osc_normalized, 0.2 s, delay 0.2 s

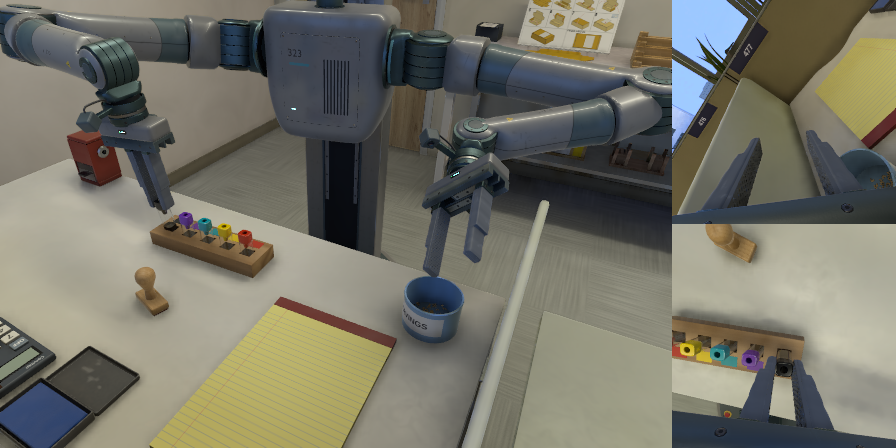R 507 -193 95, -6 9 -99, -15 -99 -8, 21. L 606 359 157, 96 -1 -27, -20 -70 -69, 60. Base. Camera 1122 355 531, -80 -25 -54, -30 95 1

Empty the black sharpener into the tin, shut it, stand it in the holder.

[-0.001, 0.002, 0.000, 0.000, 0.000, 0.000, 1.00, -0.001, 0.002, 0.000, 0.000, 0.000, 0.000, 0.06, 0.000, 0.000, 0.000]
